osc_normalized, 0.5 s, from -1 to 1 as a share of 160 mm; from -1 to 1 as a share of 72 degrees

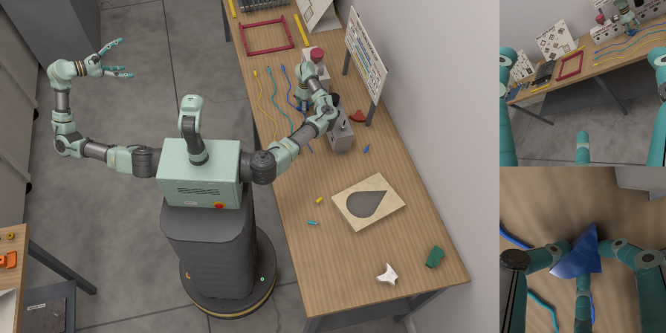R 598 -379 21, 2 -6 -100, -56 -83 3, 35, tips 0 -24 147, 22 14 146, -22 14 146. L 447 364 435, 51 -82 -25, -86 -51 -7, 142, tips 0 82 147, 71 -41 147, -71 -41 147. Base. Camera -710 -293 1575, 52 9 -85, 8 -100 -5

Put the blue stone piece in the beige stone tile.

[-0.224, 0.005, 0.403, -0.019, -0.011, -0.021, 0.72, 0.000, 0.000, 0.000, 0.000, 0.000, 0.000, 0.000, 0.000, 0.000, 0.000, 0.000, 0.000, 0.000, 0.000, 0.000, -1.00, 0.000, 0.000, 0.000, 0.000, 0.000, 0.000, 0.000, 0.000, 0.000, 0.000, 0.000, 0.000]
